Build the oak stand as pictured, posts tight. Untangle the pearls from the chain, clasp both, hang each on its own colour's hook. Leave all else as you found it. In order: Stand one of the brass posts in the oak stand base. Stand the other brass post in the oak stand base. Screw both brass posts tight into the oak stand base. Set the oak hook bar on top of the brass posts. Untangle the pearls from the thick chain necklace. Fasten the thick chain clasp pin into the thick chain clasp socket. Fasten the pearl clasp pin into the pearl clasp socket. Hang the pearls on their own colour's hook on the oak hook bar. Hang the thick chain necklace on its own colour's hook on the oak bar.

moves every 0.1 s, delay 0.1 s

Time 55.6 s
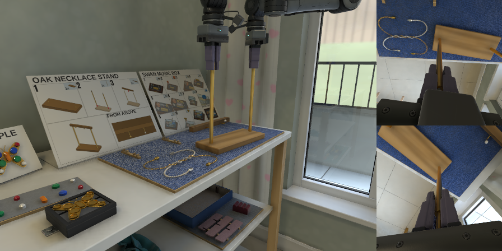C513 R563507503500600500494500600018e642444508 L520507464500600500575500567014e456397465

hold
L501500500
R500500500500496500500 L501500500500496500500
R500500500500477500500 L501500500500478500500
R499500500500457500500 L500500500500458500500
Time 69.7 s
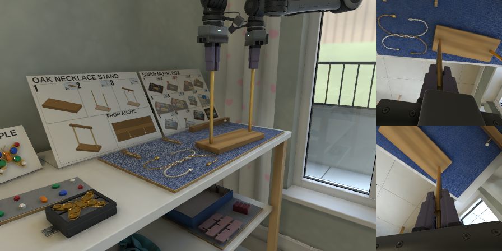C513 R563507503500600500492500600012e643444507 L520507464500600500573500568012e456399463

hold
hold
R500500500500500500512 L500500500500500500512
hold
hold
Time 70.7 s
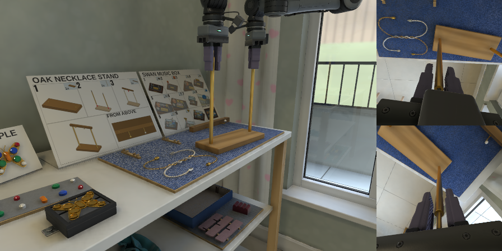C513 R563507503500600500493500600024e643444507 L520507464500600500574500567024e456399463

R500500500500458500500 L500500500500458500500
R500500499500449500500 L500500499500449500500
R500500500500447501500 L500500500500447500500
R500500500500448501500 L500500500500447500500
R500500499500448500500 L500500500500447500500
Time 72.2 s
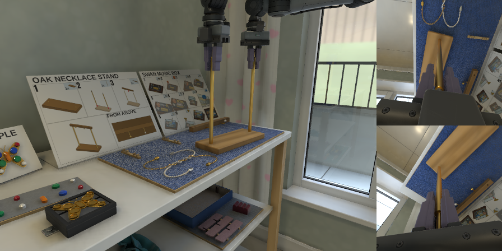C513 R562507503500600500401500487012e649441495 L520507464499600500429500570014e452413449

hold
R500500500500504500500 L500500500500504500500
R500500500500523500500 L500500500500523500500
R500500500500543500500 L500500500500543500500
R500500500500552500500 L501500500500552500500
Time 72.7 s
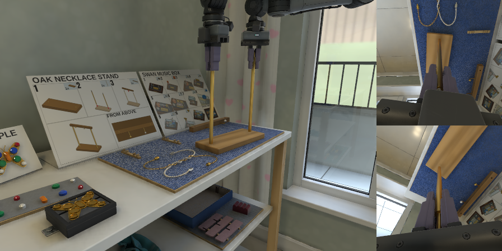C513 R562507503500600500401500511012e649441496 L520507464500600500447500585013e452411450

R500500500500553500500 L500500499500554500500
R500500500500553500500 L500500499500554500500
R499500500500553500500 L499499500500553500500
R498500500500553500500 L500499500500553500500
R499500500500549500500 L500500500500549500500
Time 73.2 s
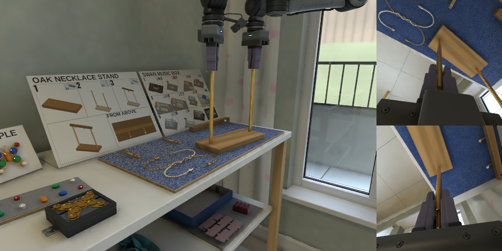C513 R563507503500600500457500590012e645443503 L520507464500600500544500590013e454404458

R500500501500531500500 L500499500500531500500
R500500501500511500500 L500499500500511500500
hold
hold
hold
hold
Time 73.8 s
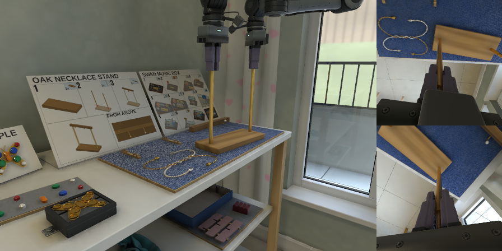C513 R563507503500600500494500600012e643444506 L520507464500600500574500567012e455400463

hold
hold
hold
hold
hold
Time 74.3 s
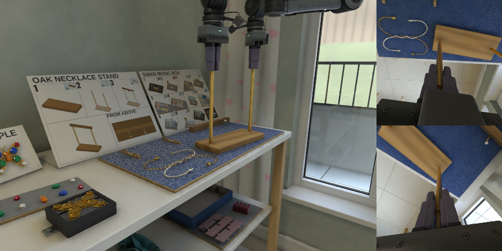C513 R563507503499600500494500600012e643444506 L520507464500600500574500567012e455400463

R500500500500500500518 L500499500500500500518
hold
hold
hold
hold
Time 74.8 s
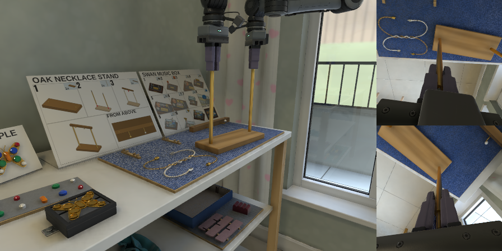C513 R563507503499600500494500600012e643444506 L520507464500600500574500567012e455400463

hold
R500500500500496500500 L500500500500497500500
R500500500500478500500 L500500500500479500500
R500500500500459500500 L500500500500459500500
R500500500500451500500 L500500500500450500500
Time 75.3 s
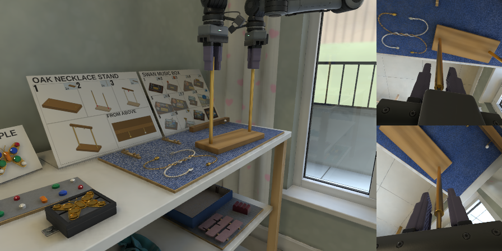C513 R562507503500600500479500598030e644444505 L520507464500600500564500577030e455401461

R500500500500449500500 L500500500500449500500
R500500500500449500500 L500500500500449500500
R500500500500449500500 L500500500500449500500
R500499500500449500500 L500500500500449500500
R500500500500449500500 L500500500500449500500
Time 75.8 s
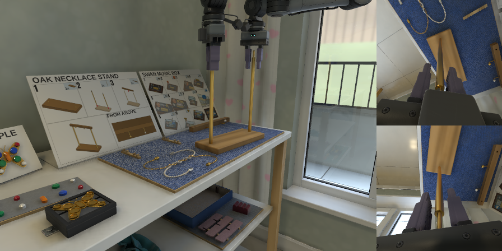C513 R562507503500600500407500537030e648442498 L520507464500600500473500596030e452409453

R500500500500449501500 L500500500500449500500
R500500499500449501500 L500500500500449501500
R501500499500450500500 L500500500500449501500
R500500501501449500500 L500500500500449500500e500503496
R499500500500449500500 L500500500500449500500e500499500
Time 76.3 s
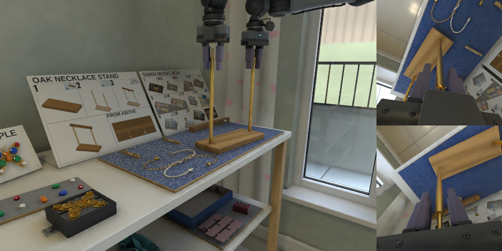C513 R563507503500600500418500443030e650440491 L520507464500600500405500530030e452416445

R500500500500449500500 L500500501501449500500e500497502
R501500499500449500500 L500501499500449500500e501499501
R500499501500449500500 L500500500500449500500e501502499
R500500500500450500500 L500500500500449500500e500500501
R500500499500450500500 L500500500500453500500
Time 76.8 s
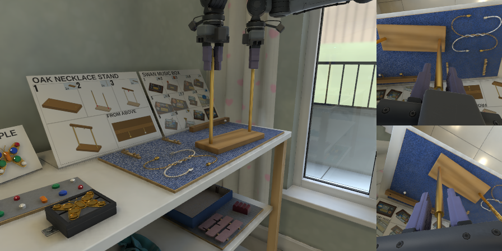C513 R563507503500600500502500400030e651439485 L520507464500600500422500437030e452416445

R499500501500449500500 L500500500500471500500
R500500500500449500500
R500500499500449500500
R501500502500453500522e496500494 L499499501500500500540
R502498508500471500500 L493497504500500500540
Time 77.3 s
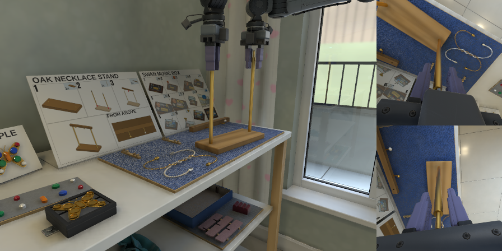C513 R563507503500600500585500447030e648440479 L520507464500600500458500409030e452417444

R503495515 L486495507500500500540
R504492526 L477492509500499500540
R504492535500502500500 L473490510500498498540
R495499537499504501500 L477491505501496495540
R483506537499505501500 L486495498502493493540e482489469
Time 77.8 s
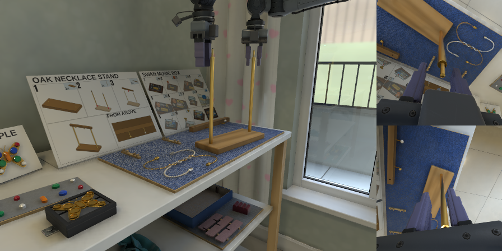C513 R565504514500600499595500469030e638441464 L511504468501600500459501409051e446411439

R473513536499507501500 L496498491502490490529e485493463
R468517536498508501500 L502500487502489488500
R466518533498508501500 L504501485503488488500
R465518532498508501500 L504501485503487488500
R467518534498508502500 L504500485503488488500
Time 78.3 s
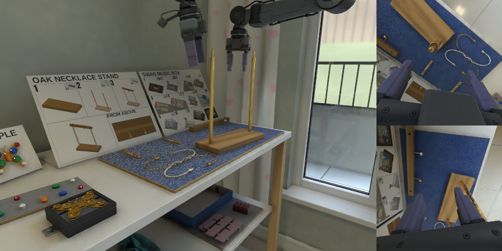C513 R550512533497600495591501458052e613451471 L508502463519598506478510403094e438408418

R466518533498508502500 L503500486503488488500
R466518532498508502500 L503500486503488487500
R466518533498508502500 L504500486503488487500
R466518533498508501500 L503500486502488488500
R467518533498507501500 L503500486502488488500
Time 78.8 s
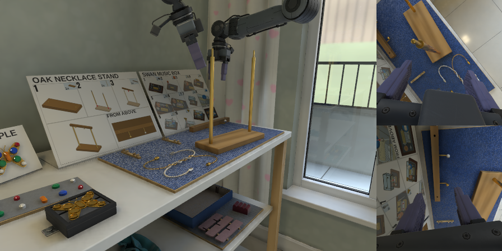C513 R531522552493599491583501444052e594455490 L510503455539590518505517402094e438405392

R469518530498507502500 L503500486503488488500
R473519523498507502500 L502500485503488488500
R486522508499505501500 L502499486503488488500
R499525492499503501500 L502499487503488488500
R512528476 L503500485502488488500
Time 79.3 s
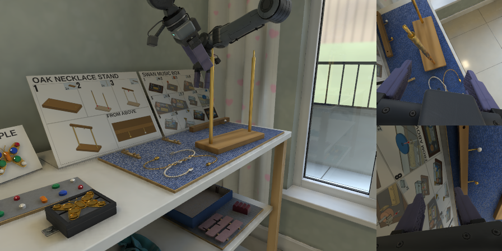C513 R516533566489599488575500434052e580452508 L511502447553578533532518407094e442401375

R519529468 L502499485502488488500
R520531467 L502499486502488488500
R518532470 L502499486503488488500
R512532480 L501499486503488488500
R507532488e497500503 L501499486503488488500
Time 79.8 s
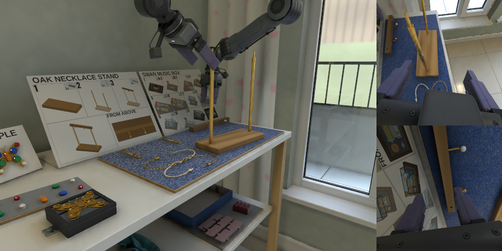C513 R525550550489599487574500433052e588455500 L512502439560563549556511418094e446398364

R503525496 L500499488503488488500
R501517499 L500499488502489489500
R500508501 L501500491501492492500
L500500495501495495500
L500500497
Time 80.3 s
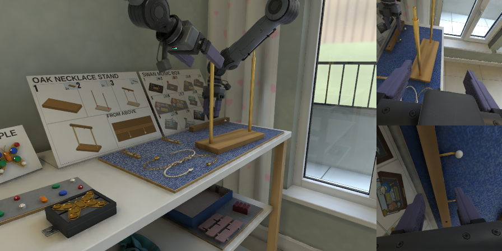C513 R527562547488599487574500433052e585454503 L513501433560548564573501431094e449398360

hold
R500500500
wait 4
L500501501
hold
hold
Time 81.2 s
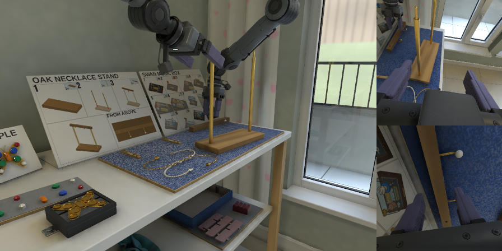C513 R527562547488599488574500433052e585454503 L513502432559547565574500433094e450399360

hold
R500504500
R500508500501501500500
R500512501
R501515501
R500517501
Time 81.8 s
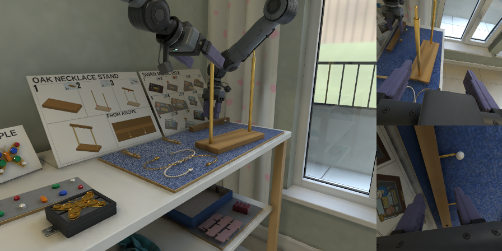C513 R527565547488599488574501432052e584454505 L513502432559547565574500433094e450399360

R500517500
R500513500
R500508501
R500504501500500499500
hold
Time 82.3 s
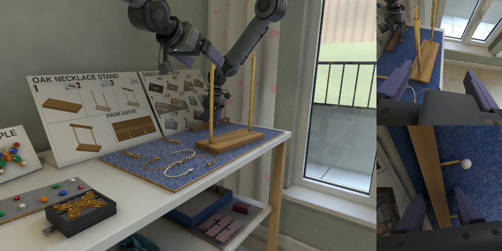C513 R527573547488599488574501433052e578451513 L513502432559547565574500433094e450399360

hold
R501500499500500500460
R500500499500500500460
R500500500500500500460
hold
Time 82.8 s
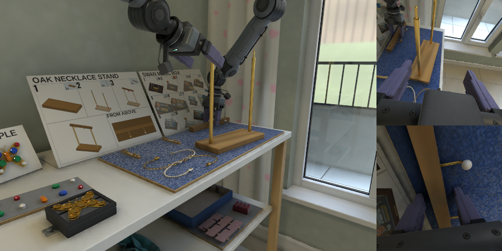C513 R527573547489599488574500433052e577450514 L513502432559547565574500433094e450399360

hold
R500500500500500500460
R500500500500500500470
hold
hold
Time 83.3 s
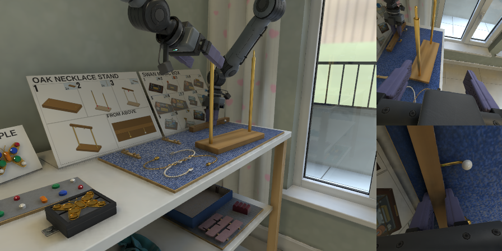C513 R527573547489599488574500433023e577450514 L513502432559547565574500433094e450399360

hold
R500494500
R500485499
R500474496
R500464493499500500500
R502457486e524507459
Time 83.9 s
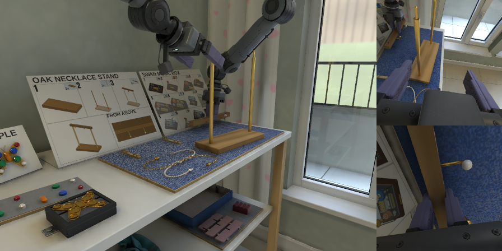C513 R527562546489599488574500433023e586454502 L513502432559547565574500433094e450399360

R503454480
R503454475500501500500
R503454475
R503454474
R503454473499501500500
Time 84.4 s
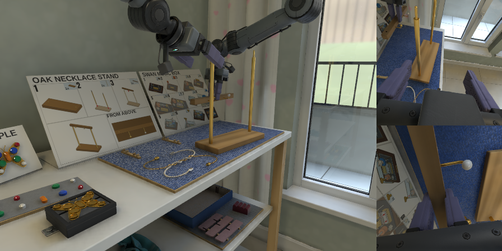C513 R529539534489599489573500432023e597455485 L513502432560547565574500433094e450399360

R503454473
R503454473500501500500
R503454473
R503455474
R503454474499501500500
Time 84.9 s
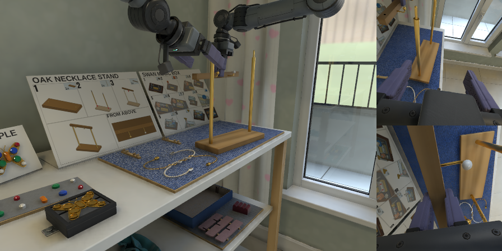C513 R531513519489599489572501431023e609453472 L513502432560547565574500433094e450399360

R503454473e519496498
R504456473e519498504
R505459472500501500500e517498505
R508467467500502500500
R512477462
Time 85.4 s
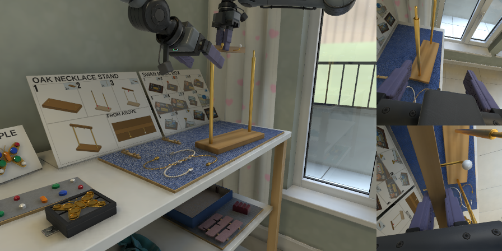C513 R533488504488599489570501429023e619451472 L513502432559547565574500433094e450399360

R515488460499502499500
R516498461499503500500
R512505471500502500500
R507509482500501500500
R502509492
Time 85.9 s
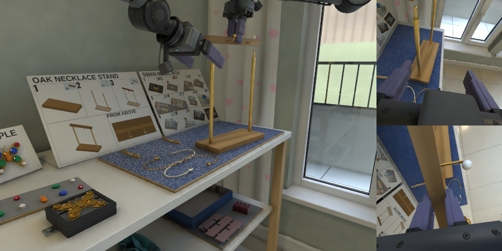C513 R541485485488599490568501426023e635448480 L513502432559547565574500433094e450399360

R501507498
R500504500
hold
hold
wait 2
R501501500
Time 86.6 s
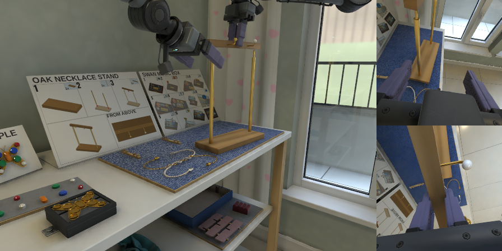C513 R541488484488599490567500426023e637447481 L513502432559547565574500433094e450399360

R501502501
R501503501
R500504500
R500505500
R500507500
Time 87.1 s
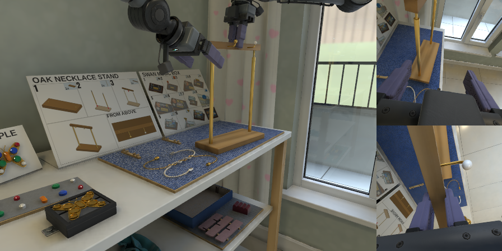C513 R541489484488599490567500426023e637447481 L513502432559547565574500433094e450399360

R500510501
R501511501
R501511500
R500509501
R500506501
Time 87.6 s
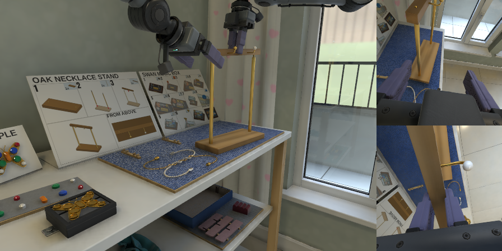C513 R541494484488599489567500426023e638447481 L513502432559547565574500433094e450399360

hold
hold
hold
R501502501501500498521
hold
hold
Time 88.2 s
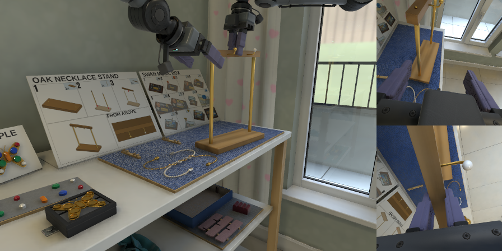C513 R541495484487599489567500426023e638446480 L513502432559547565574500433094e450399360

hold
R500501501501500499500
hold
R500499500
R501495500
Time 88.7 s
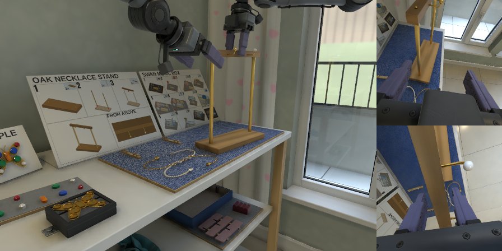C513 R541495484488599489567500426044e637447481 L513502432559547565574500433094e450399360

R500490502
R497483505502500502500
R493477508503500504500
R486472513505500506500
R479470516507500508500
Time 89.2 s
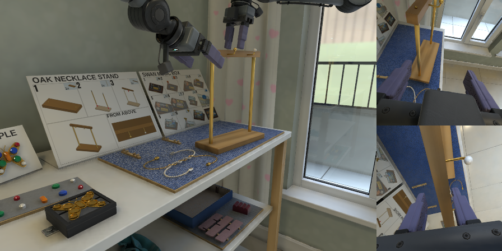C513 R540488486485599492567504426044e637447484 L513502432559547565574500433094e450399360

R477470518508500509500
R478473517508500509500
R483480513506500507500
R488486508502503505490 L500500500500499500460
R494494503495521504500 L503503501501499502460
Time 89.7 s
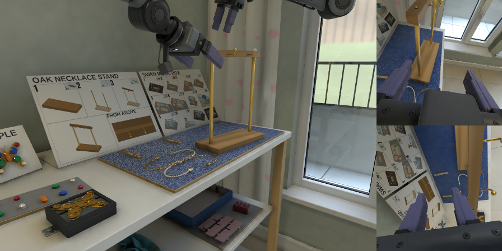C513 R529473495470595505565524428044e630451498 L513502432559547565574500433094e450399360

R498499501488540504500 L506508503501498505460
R501500501484547503500 L510514506502497509500
R501500500483548503500 L513518507503496512460e505521508
R500500499483549504500 L515521508503495514464
R500500501484549504500 L515522510504494516500
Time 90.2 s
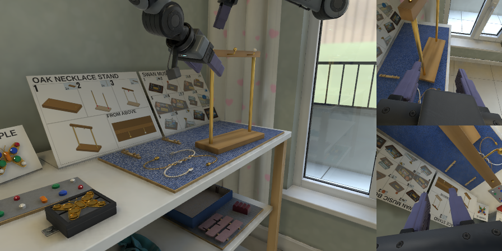C513 R527471496468595507502508400034e629451505 L517507434550551570576512436056e451405362

R501500500483548503500 L516522509504494516500
R500500499483548503500 L516522508503494515500
R500500499484549504500 L515522509503494515500
R500500501484549504500 L515522509504494516500
R500500501483548503500 L516521510504494516500
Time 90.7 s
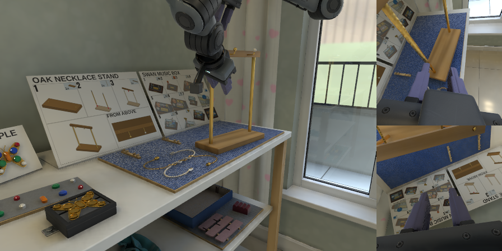C513 R527471496468594507421478442034e628450512 L525520439526557578575539447034e462423365

R500500499483548503500 L516521508503494515500
R500500499484549504500 L515521509503494515500
R500500501484549504500 L515521509504495516500
R500500500483548504500 L515520508504495515500
R500500499483548503500 L514518507503495513500
